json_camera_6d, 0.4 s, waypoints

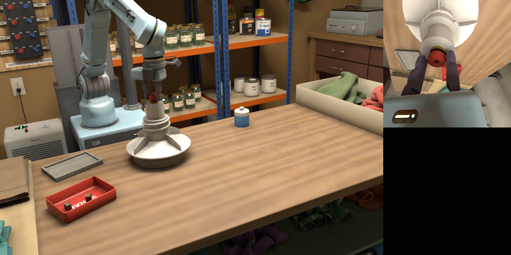R -105 -96 1115, 7 93 36, 87 12 -48, 35. Base. Camera 521, -6 -93 -37
{"arm": {"position": [-0.105, -0.096, 1.115], "rotation": [0.495, -0.346, 0.797, 0.866, 0.124, -0.484], "gripper": 0.035}, "base": [0.000, 0.000, 0.000]}

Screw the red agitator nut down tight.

{"arm": {"position": [-0.103, -0.100, 1.128], "rotation": [-0.360, -0.311, 0.879, 0.930, -0.190, 0.314], "gripper": 0.035}, "base": [0.000, 0.000, 0.000]}
